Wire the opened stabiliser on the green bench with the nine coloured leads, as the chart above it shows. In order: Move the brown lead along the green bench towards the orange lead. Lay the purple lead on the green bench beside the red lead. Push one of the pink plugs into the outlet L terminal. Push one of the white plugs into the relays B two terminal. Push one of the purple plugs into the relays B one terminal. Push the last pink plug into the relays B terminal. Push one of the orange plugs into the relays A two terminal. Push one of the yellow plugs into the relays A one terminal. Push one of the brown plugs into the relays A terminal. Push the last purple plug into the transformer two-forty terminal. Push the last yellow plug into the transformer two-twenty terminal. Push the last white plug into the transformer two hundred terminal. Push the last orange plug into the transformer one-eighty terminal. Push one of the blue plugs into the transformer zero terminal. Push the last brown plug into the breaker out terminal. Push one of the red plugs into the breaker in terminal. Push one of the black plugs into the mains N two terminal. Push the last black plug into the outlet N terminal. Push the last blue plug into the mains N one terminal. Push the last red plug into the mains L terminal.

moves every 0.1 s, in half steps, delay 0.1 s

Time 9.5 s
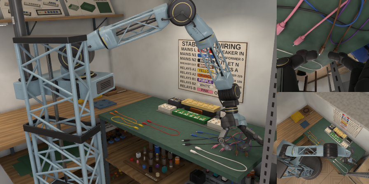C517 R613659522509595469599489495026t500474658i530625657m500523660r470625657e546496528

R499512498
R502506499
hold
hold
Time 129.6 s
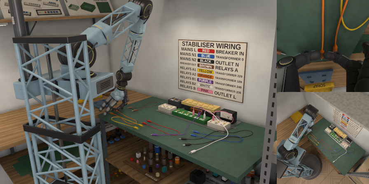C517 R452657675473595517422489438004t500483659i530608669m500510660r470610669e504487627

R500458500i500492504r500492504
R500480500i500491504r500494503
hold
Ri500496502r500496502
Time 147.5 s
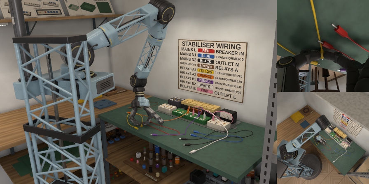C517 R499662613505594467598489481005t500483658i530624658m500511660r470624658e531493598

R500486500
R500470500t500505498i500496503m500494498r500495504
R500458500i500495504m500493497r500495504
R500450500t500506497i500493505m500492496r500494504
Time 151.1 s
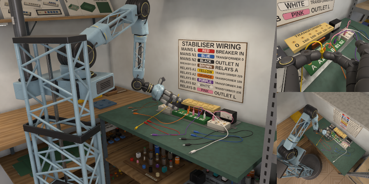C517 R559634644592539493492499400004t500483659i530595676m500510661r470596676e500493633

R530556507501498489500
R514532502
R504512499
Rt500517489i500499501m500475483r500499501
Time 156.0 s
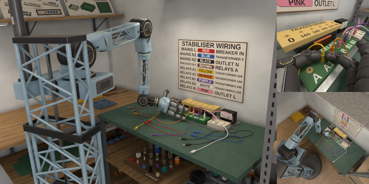C517 R569651647596528493493497400005t500485657i530596675m500513659r470597675e502517640

hold
R500512497
R500506497
R500500497
R500498497
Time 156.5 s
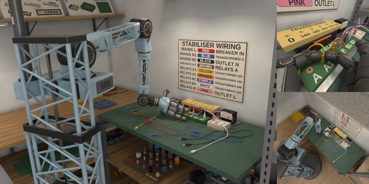C517 R569651647596528493494497400005t500485657i530595676m500513659r470595676e502517640

R499496498
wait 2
Rm500477486
R502500499t500509494i500507496m500484490r500508497
Rt500498499i500517491m500499497r500520489
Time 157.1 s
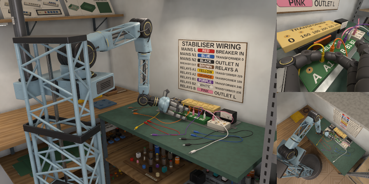C517 R569651647596528493494497400005t500485657i530595676m500513659r470595676e502517640

R499498498t500491502i500522487m500509501r500522487
R497498500t500490502i500519487m500511501r500518488
R491496502t500490502i500512490m500511502r500513489
R478492504t500495500i500509492m500505501
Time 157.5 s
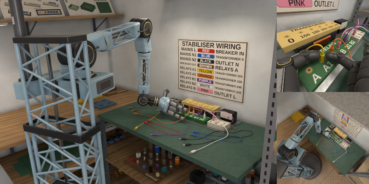C517 R569651647596528493494497400017t500479658i530616664m500519659r470617664e502516640

R466484508t500499499i500506495m500501500
R456478521t500500499r500503497
R448474535r500503497
R441470548r500503497
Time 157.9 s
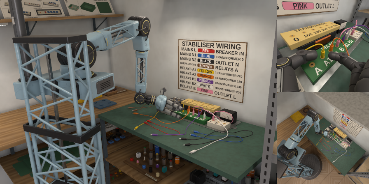C517 R563648648596528493494497400026t500474657i530625657m500524660r470619662e499513641

R437464549498500501500r500503497
R435462540499498511500r500503497
R438462528501496524500r500503497
R439472522502494542500
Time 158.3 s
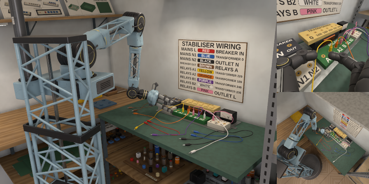C517 R549641658595531494495496400026t500474657i530625657m500524660r470617664e492505644

R436482522499490554500r500505496
R431488522496488561500r500506495
R427492523496488564500
R424496528494488565500r500505496
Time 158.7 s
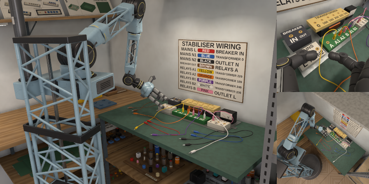C517 R535637662580560498503494400026t500474657i530625657m500524660r470618663e494484633

R422500530493486563500r500505496
R425504527492488562500r500505496e541466438
R429508526491490557500r500503497e550490444
R437510526490490553500e561512448
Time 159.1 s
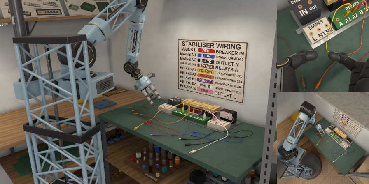C517 R518637668548588499514492401026t500474657i530625657m500524660r470623659e500472620

R439514526489490551500
R441516525487490553500
R441520525487490555500
R441524525485492557500
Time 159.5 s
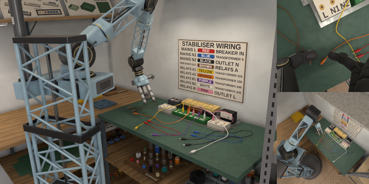C517 R504640673515599493524489404026t500474657i530625657m500524660r470624657e513478612

R443528524483492553500
R446534521484492545500
R455542517490496530500
R466540511497498515500
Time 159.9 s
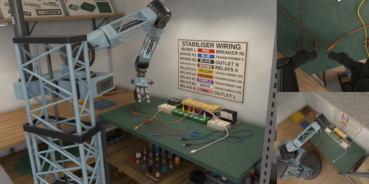C517 R491645677482596481534488407026t500474657i530625657m500524660r470625657e528501608

R484524505
hold
hold
hold
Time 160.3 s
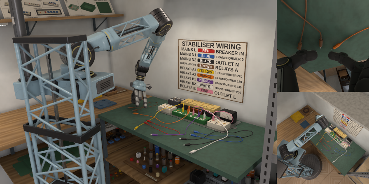C517 R487650678476595479536488407026t500474657i530625657m500524660r470625657e529509610

R512526506
R523548510500502500500
R519552508
R508536504
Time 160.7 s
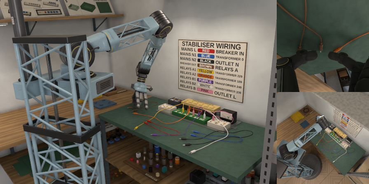C517 R489655679475595479535488407026t500474657i530625657m500524660r470625657e529513611

R500520500
R499514498
R496508498
R492504496
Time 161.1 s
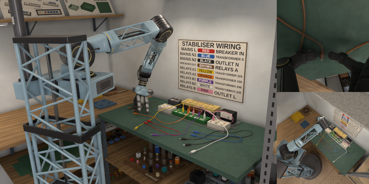C517 R490661680475594479535488407026t500474657i530625657m500524660r470625657e530518612

R489500496
R490500497
hold
R497500500
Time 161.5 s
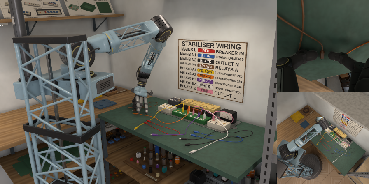C517 R488662679475595479535489407026t500474657i530625657m500524660r470625657e529517612

R499500498
hold
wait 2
Rt500501500m500499500
Rt500504500m500496500
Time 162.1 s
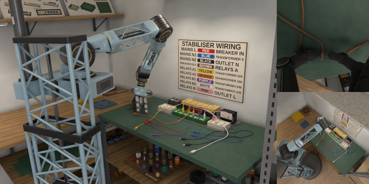C517 R488662679475595479535489407026t500474657i530625657m500524660r470625657e529517612

Rt500505500m500495500
Rm500495500
Rt500503500m500495500
Rt500503500m500495500
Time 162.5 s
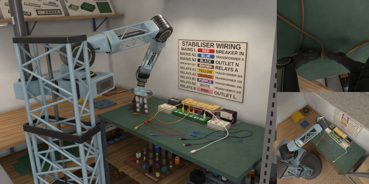C517 R488662679475595479535489407018t500478657i530625657m500519660r470625657e529517612

Rt500503500m500495500
Rt500504500m500495500
Rt500504500m500495500
Rt500504500m500495500
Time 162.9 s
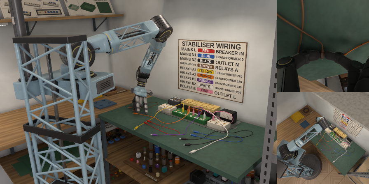C517 R488662679475595479535489407009t500481658i530625657m500513660r470625657e529517612

Rt500504500m500495500
Rt500501499m500498499
Rt500506495i500495504m500488492r500495504
Rt500512492i500493506m500480486r500493506
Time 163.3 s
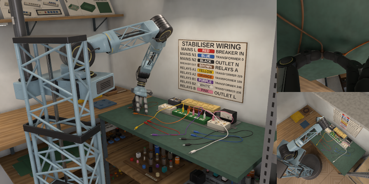C517 R488662679475595479535489407004t500483659i530625657m500511661r470625657e529517612

Rt500515490i500493506m500476483r500493506
R500494500i500492506r500492506
R500488500t500516490i500492506m500475483r500492506
R500474500i500492506r500492506
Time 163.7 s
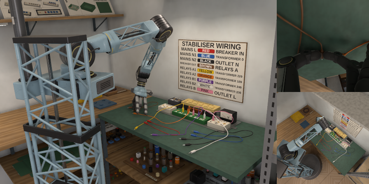C517 R488661679475595479535489407004t500483658i530617663m500510660r470617663e529517612

R499460498i500492505r500492505
R500450500t500517489i500492505r500492505
R500448500i500492505r500492505
R500464500i500492505r500492505
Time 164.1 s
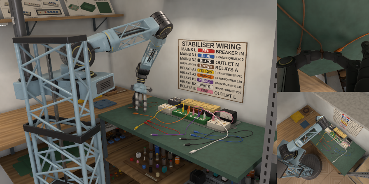C517 R488653679475595479535489407004t500483659i530606671m500510660r470606671e529510609

R500484500
hold
hold
R512472493504500492500
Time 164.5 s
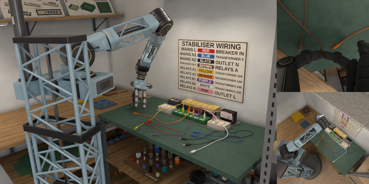C517 R488649679475595479535489407004t500483659i530600675m500510660r470599675e529508609

R527444486508502481500
R541434478514506466500e483396465
R548444473519510455500e485408461
R555452473519512450500e476410468
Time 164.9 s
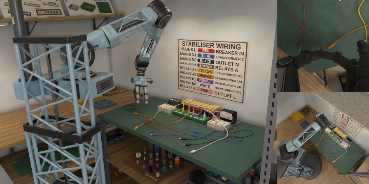C517 R493641677488598485532490406004t500483659i530599675m500510660r470599675e527495605

R558454473518514448500e451404495
R561458471517514447500e432406517
R565462470515514448500
R574468468513514447500
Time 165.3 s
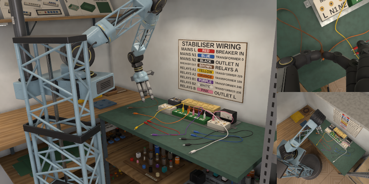C517 R506631671522597499520494402004t500483659i530599675m500510660r470599675e519476602

R580472466512516443500
R581480468511518441500e462502549
R582486469508518441500e475528557
R585498470507520440500e482554569
